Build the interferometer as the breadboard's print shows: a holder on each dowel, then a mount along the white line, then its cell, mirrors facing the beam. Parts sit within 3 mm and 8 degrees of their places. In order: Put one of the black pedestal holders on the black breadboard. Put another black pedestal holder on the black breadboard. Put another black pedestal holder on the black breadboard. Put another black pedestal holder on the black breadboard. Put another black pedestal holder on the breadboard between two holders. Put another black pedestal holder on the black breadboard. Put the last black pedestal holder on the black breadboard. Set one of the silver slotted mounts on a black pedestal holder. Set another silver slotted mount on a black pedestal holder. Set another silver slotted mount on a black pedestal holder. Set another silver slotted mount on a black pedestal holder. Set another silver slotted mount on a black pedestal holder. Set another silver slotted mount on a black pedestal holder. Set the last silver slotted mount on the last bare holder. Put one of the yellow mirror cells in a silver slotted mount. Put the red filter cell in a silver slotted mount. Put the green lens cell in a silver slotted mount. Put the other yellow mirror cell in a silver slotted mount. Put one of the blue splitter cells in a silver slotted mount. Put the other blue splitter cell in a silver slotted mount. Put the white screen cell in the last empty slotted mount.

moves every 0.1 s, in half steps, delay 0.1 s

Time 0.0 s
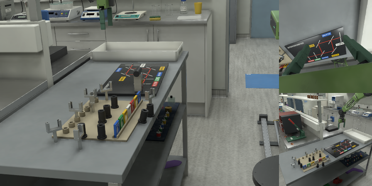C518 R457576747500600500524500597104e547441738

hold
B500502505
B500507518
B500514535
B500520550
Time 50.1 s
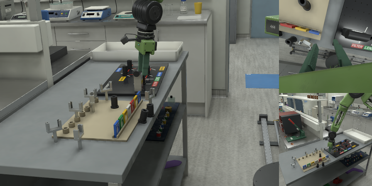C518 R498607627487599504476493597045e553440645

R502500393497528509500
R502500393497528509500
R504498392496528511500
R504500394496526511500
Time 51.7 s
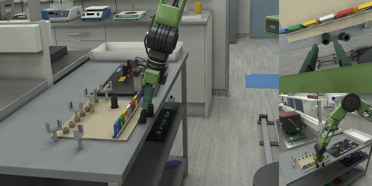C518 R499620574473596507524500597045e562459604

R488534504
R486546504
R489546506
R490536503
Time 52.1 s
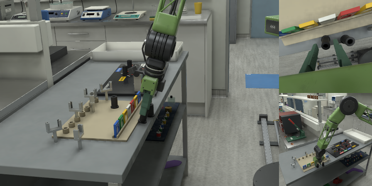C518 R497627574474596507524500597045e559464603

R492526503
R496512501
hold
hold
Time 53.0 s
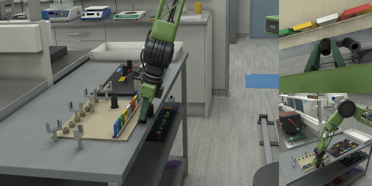C518 R495632575473596507524500597024e556469603

hold
hold
hold
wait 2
R500478500
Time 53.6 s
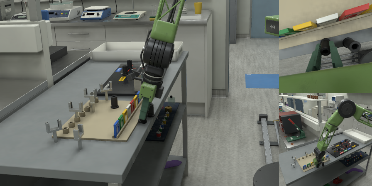C518 R495632575473596507524500597024e556469603

R500456502
R501432504
R501420508
R501406518500500498500
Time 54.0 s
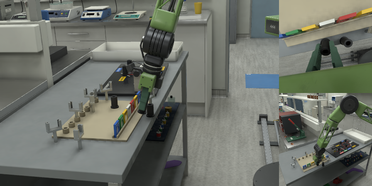C518 R495621575473596507524500597024e559463605

R503402534499502496500
R503422560499502496500
R503448585497502494500
R501476603497502492500
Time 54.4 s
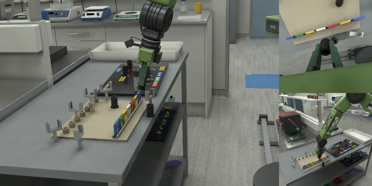C518 R496603585475597506525500597024e564446614

R502492609499504492500
R504502609499504492500
R504500611499502492500
R503500613499502492500
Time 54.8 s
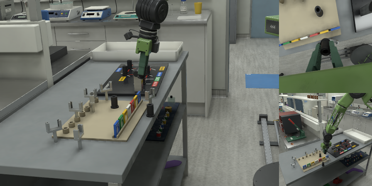C518 R497601609481598505527501596024e561439630

R502500611499504492500
R504500611499504494500
R504500611497502494500
R504500611497502492500
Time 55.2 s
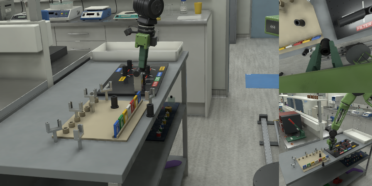C518 R498601633486599503529501596024e556435647

R502500611499504492500
R502500611499504492500
R502500611499502492500
R503500613499502492500
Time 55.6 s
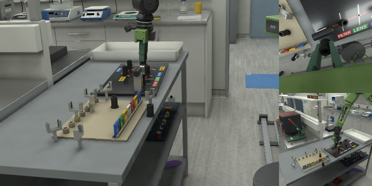C518 R499601658492600502531501595024e552433665

R504500611499502494500
R504502611499502494500
R504512607499504492500
R501540589
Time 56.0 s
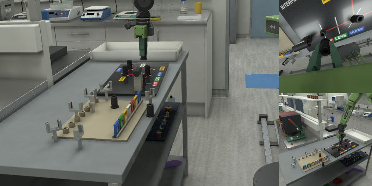C518 R500602682497600500533501594024e550433683

R500568567499502496500
R502580538
R501574520502500498500
R501556506
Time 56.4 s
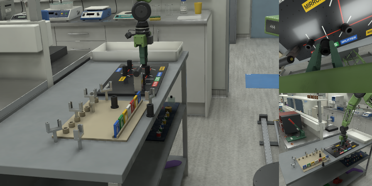C518 R500616695500600500534500594024e542443695

R500540502
R502520500
R500504500
hold
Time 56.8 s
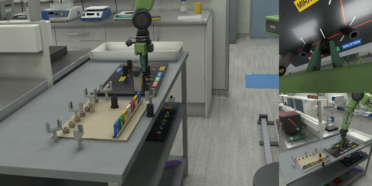C518 R500623695500600500534500594024e537450695

hold
R500510500
R500520500498500498500
R498522500
R500518500500500500500
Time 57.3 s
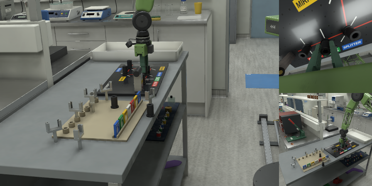C518 R500625695501600500534500594024e536452695

R500514500
R500512500
hold
hold
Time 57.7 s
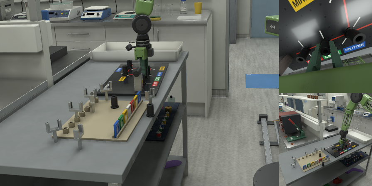C518 R500628695501600500534500594024e534455695

hold
R500500500500500500490
R500500500500500500515
hold
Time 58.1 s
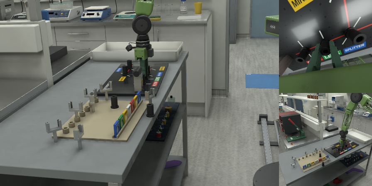C518 R500629695501600500534500594024e534455695

hold
hold
hold
hold
R500480500
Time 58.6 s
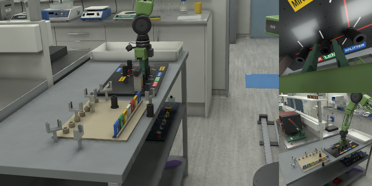C518 R500629695501600500534500594039e534455695

R500458500
R501438496
R502430488500500500506
R501426464500498500500
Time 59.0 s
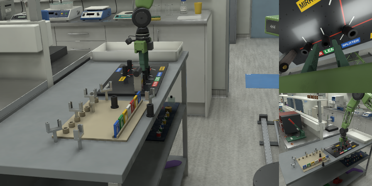C518 R500619695500600500534500594039e538448695

R503432437
R503458411500498500500
R505482398500498500500
R504494394500496498500
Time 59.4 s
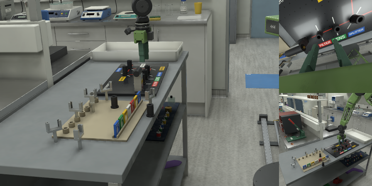C518 R501607679500600500533500594045e546438686

R504498392
R504500392500498500500
R502502393500496500500
R504500394
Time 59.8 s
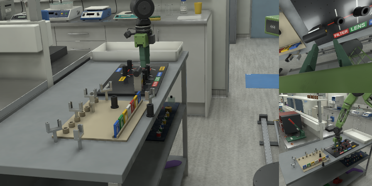C518 R501606656501600500531500595045e548438668

R504500394498496500500
R504500392
R504500392500498500500
R504500392500496500500
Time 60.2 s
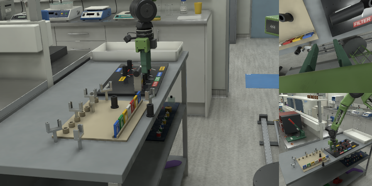C518 R502607632501600500528500596045e551440652

R504500392
R502500394498498502500
R504504394500496500500
R505516398500496500500
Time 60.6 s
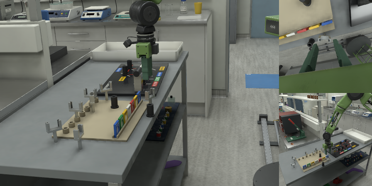C518 R503606609500600500526500597045e555443636

R503530409
R500544433
R502552459498498500500
R501548480
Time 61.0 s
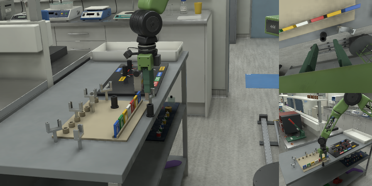C518 R503614591500600500525500597045e556451622

R501536494
R500518498
hold
hold
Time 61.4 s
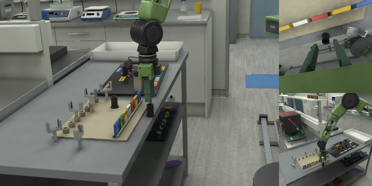C518 R503621589500600500524500597045e553457619

hold
R500518502
R500536502
R498548500
R498546500
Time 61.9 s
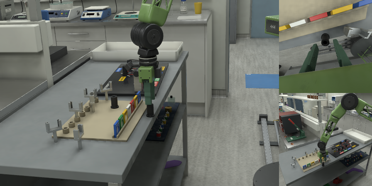C518 R503624590500600500524500597045e552460618

R500538502
R500526500
R500512500
hold
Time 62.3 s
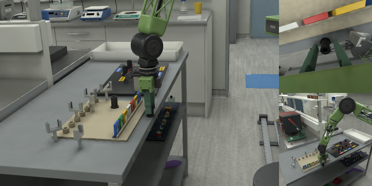C518 R503633590500600500524500597045e549466617

hold
R502500500500500500471
hold
R500500500
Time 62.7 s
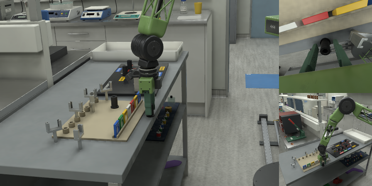C518 R503633590500600500524500597042e549467617

hold
hold
hold
hold
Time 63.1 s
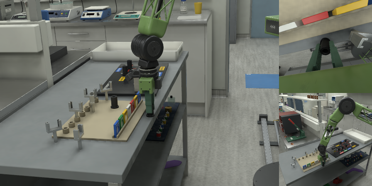C518 R503633590500600500524500597024e549467617

R500500500500500500490
hold
hold
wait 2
R500476500
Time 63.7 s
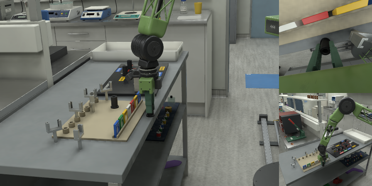C518 R503633590500600500524500597023e549467617

R500450500
R500424500
R500410500
R500404500
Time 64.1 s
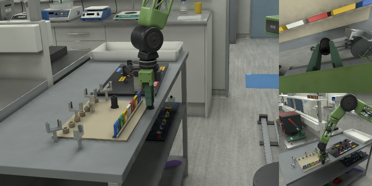C518 R503623590500600499524501597023e552459619

R500408500
R500426500
R500444500
R500470500
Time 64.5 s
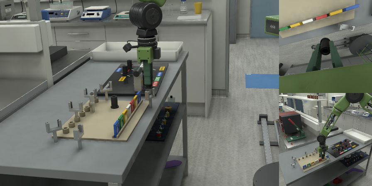C518 R503604590500600500524500597023e559445623

hold
hold
hold
hold
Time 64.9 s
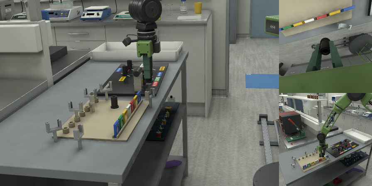C518 R503601590500600500524500597023e561443624

B499497495
B494490481
R498500502500500500500 B487481463
B483473450
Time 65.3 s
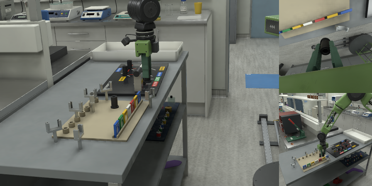C518 R502601593500600500525500597023e560443629

B482469444
B484470447
B489476459
B495487477
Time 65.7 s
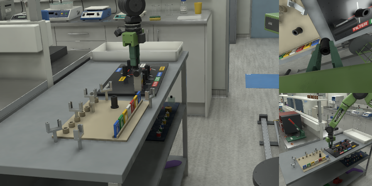C518 R490601643500600499541500591023e553443666

hold
R501500496
hold
hold
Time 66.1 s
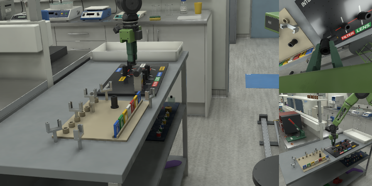C518 R488601654500600500545500589023e552443675

hold
hold
R505500519
R510500543
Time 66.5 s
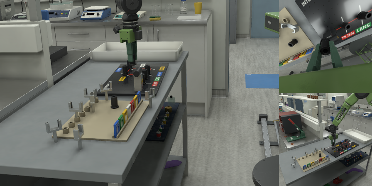C518 R488600655500600500545500589023e552443675

R514498567
R518498580500498500500
R522498594
R524498606
